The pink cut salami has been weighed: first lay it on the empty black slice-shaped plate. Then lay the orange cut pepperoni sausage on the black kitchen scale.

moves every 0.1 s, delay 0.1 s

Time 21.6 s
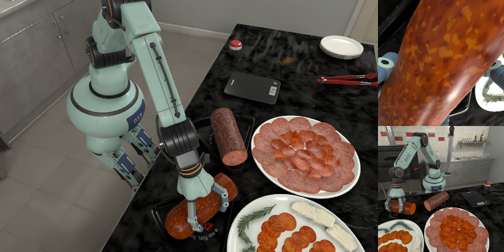C546 R508671335525593474559464428087t500438646i537527646m463527646e461565416

Ri467473483m533474483
Rt500541493i475473486m525474486
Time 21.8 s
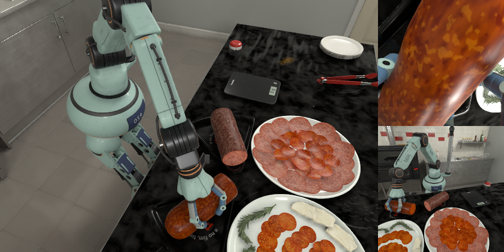C546 R508672335525593474559464428072t500440646i524527644m475527644e461565416

hold
hold
R500486500
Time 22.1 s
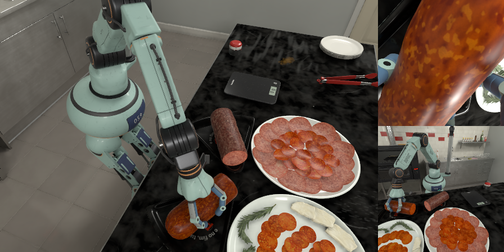C546 R508672335525593474559464428072t500440646i524527644m476527644e461565416

R500476501
R500466504
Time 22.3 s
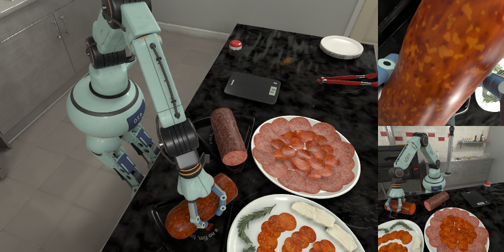C546 R508670334525593474559464428072t500440646i524527644m476527644e460564416

R501457508
R506452515501499500500
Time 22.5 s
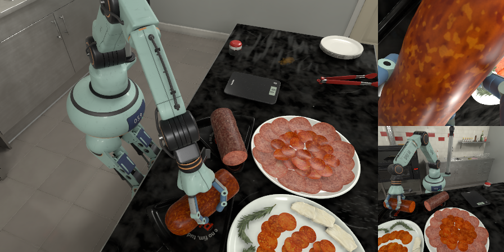C546 R508664335525593474559464428072t500440646i524527644m476527644e459561419

R510454524501497500500
R514462535501496500500
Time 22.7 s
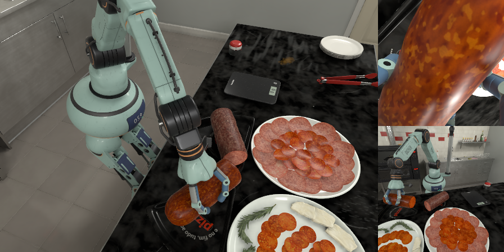C546 R509654338525593474559464428072t500440646i524527644m476527644e458557423

R517471542501496500500
R519481547501496500500
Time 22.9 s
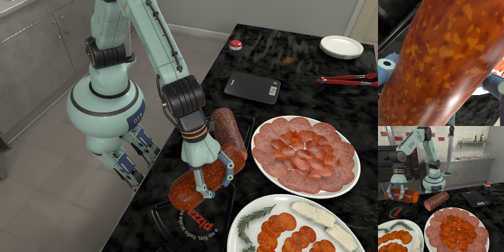C546 R512646345526593474561463430072t500440646i523527644m477527644e456552430

R520489548501496500500
R520494550501495500500
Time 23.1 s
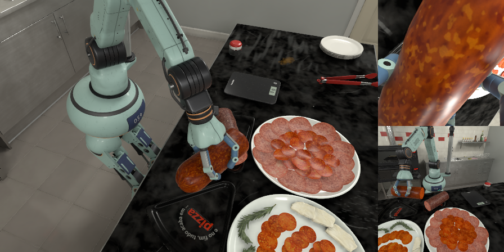C546 R516642355527593475563463432072t500440646i523527644m477527644e455548436

R520496549501494500500
R520497550501494501500
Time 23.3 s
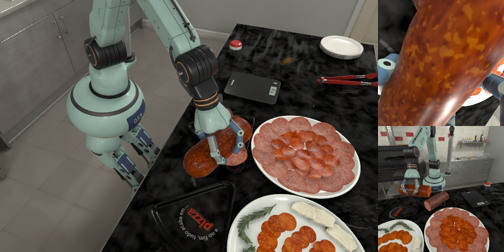C546 R521641366528593476565463434072t500440646i523527644m477527644e455546442

R520497550501494501500
R520496549501494500500
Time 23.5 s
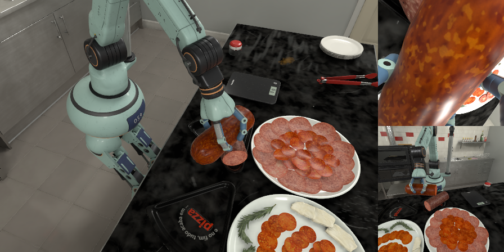C546 R525641377529593477568463437072t500440646i523527644m477527644e454544447

R520496549502494500500
R520496549502494500500
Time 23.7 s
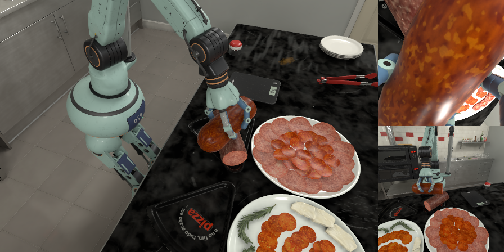C546 R530641387530593478571463440072t500440646i523527644m477527644e453542451

R520497550501494500500
R520497550501494500500
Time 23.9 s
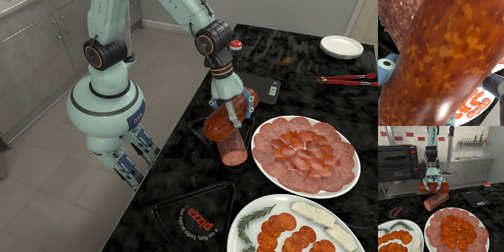C546 R534641398531593480573464443072t500440646i523527644m477527644e453541455

R519497549501494500500
R520497549501494500500
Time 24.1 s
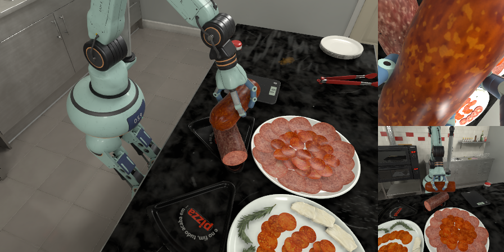C546 R539641409531593481576463446072t500440646i523527644m477527644e452541458

R520496548501494500500
R520496550502494500500
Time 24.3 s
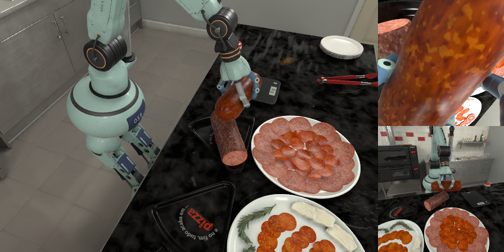C546 R543641420532593482578463450072t500440646i523527644m477527644e453540460

R520497549502495500500
R520497548501495500500
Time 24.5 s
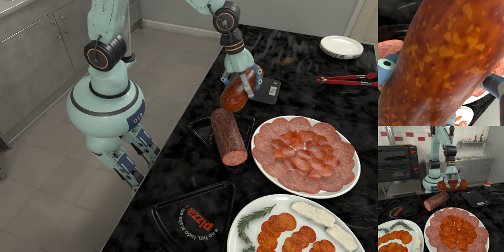C546 R548641431533593484580463453072t500440646i523527644m477527644e454541462

R520497549501495501500
R520498550501495501500
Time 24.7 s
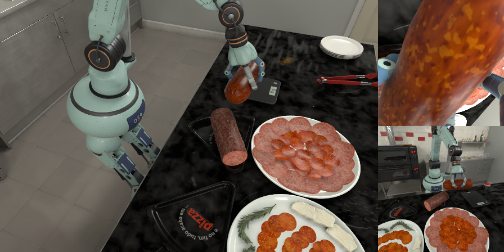C546 R552641441534593485582463456072t500440646i523527644m477527644e456541464

R520500550501495500500
R519505549501495500500
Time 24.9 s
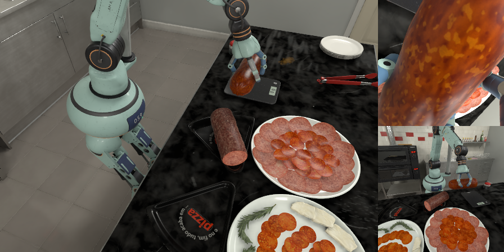C546 R556641452534593486583464459072t500440646i523527644m477527644e459542466

R519510547501496500500
R516518541501497500500
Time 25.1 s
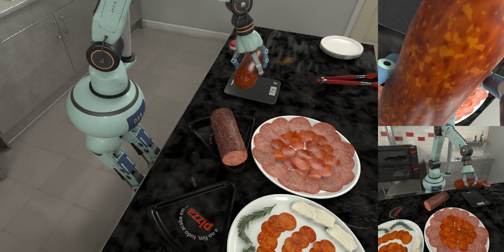C546 R561643463534593487585464462072t500440646i523527644m477527644e463544469

R514525535
R509529524
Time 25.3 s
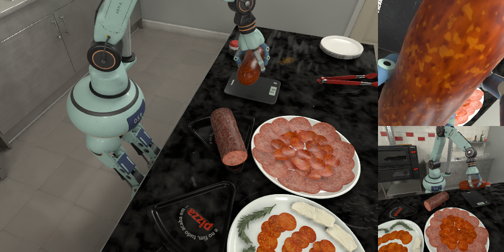C546 R565647473534593488586464463072t500440646i523527644m477527644e468546471

R505528514
R501523506
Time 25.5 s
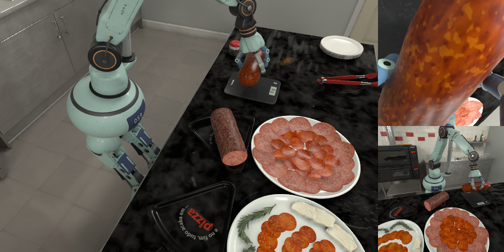C546 R567654479535593488586464464072t500440646i523527644m477527644e473550474

R499516502
R498507500
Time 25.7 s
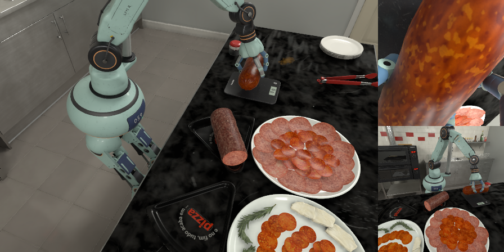C546 R568660480535593488586464464072t500440646i523527644m477527644e476552475

hold
R498497500
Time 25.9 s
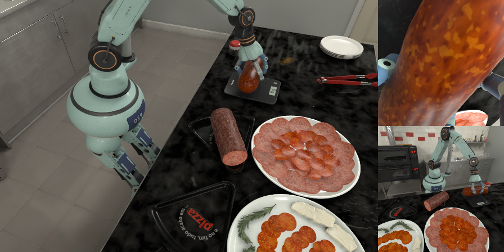C546 R568663480535593488586463464072t500440646i523527644m477527644e477553475

hold
hold
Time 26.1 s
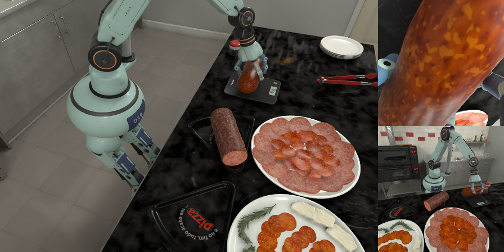C546 R568663480535593489586463464072t500440646i523527644m477527644e477553475

R499499500502500501500
R498501500
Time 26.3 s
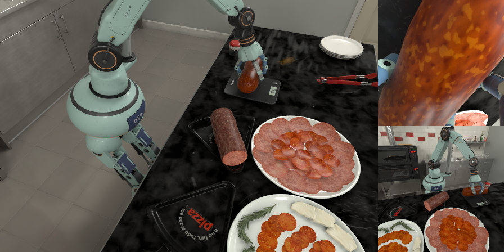C546 R568663481535593489586464464072t500440646i523527644m477527644e477553475

R498502500
R498502501
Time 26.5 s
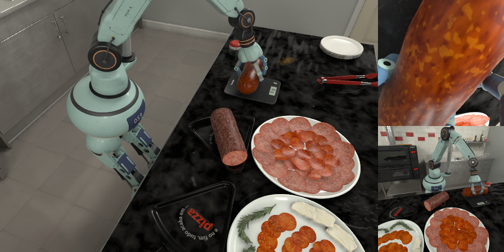C546 R568664480534593490586464463072t500440646i523527644m477527644e478553475

R497502501501500501500
R497502501
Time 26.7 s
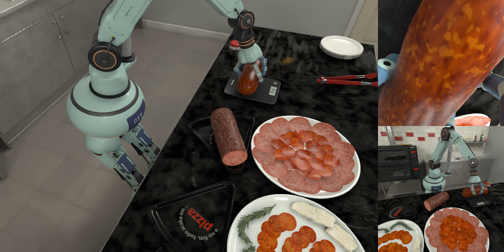C546 R568665481534593490586464463072t500440646i523527644m477527644e478553475

R498503501
R499502501
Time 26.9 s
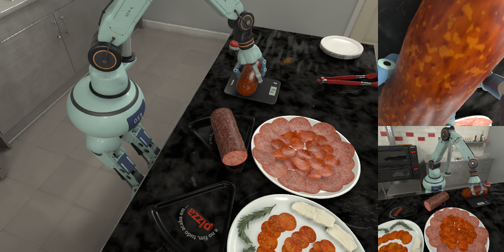C546 R567666481534594490586465463072t500440646i523527644m477527644e479554475

R499502500
R499502500
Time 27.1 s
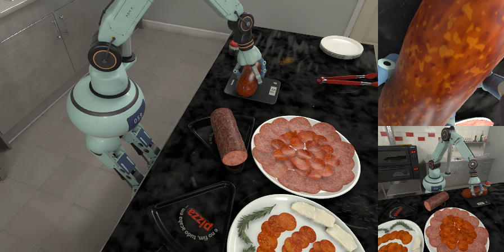C546 R567667481534594490586465463072t500440646i523527644m477527644e479554475

R499502500
R499502500
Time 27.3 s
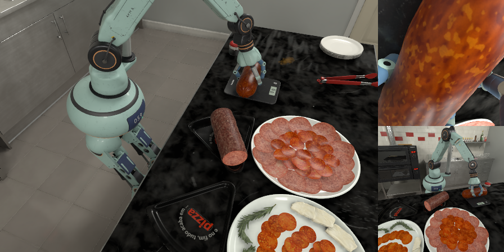C546 R567669481534594490586465463072t500440646i523527644m477527644e480555475

R498502500
R498504500
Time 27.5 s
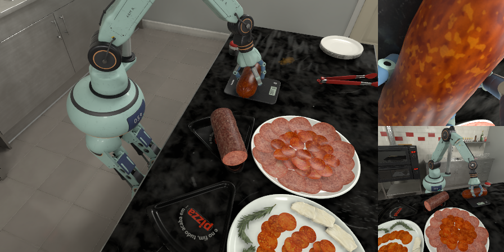C546 R567669481534594490586465463071t500441646i523528644m477527644e480555475

R499497500
hold
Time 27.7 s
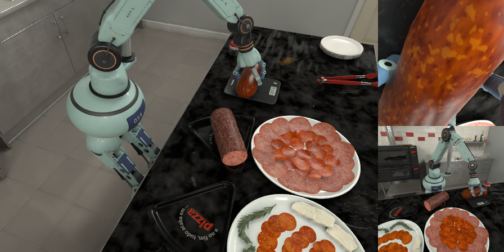C546 R567669481534594491586465463071t500442645i523528644m478528644e481555475

hold
hold
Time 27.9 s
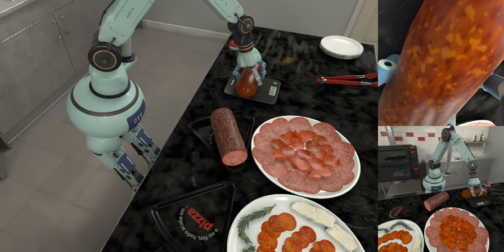C546 R567669481534594490586465463071t500442645i523528644m477528644e480555475

hold
hold
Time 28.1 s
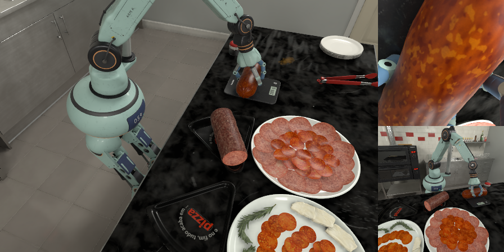C546 R567669481534594490586465463071t500442645i523528644m477528644e480555475

R500500500500500500500t500537494i476476486m523477487
R499500500t500523501i488484497m511485498
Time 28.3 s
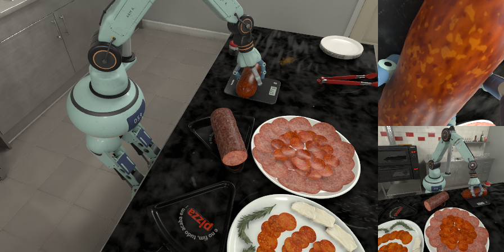C546 R567669481534594490586465463071t500442645i523528644m477528644e480555475

R499499500500500500500t500496505i518502507m481502507
Rt500478502i543514504m457515504
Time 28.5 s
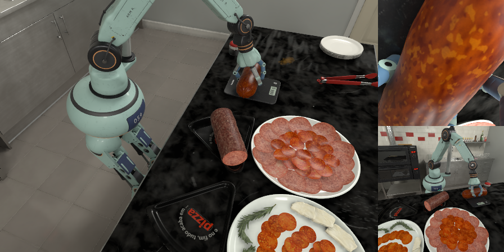C546 R567669481534594490586465463072t500442646i522529645m478529644e481555475

R499501500t500476499i547516499m449513499
R499504500i544512492m456513492
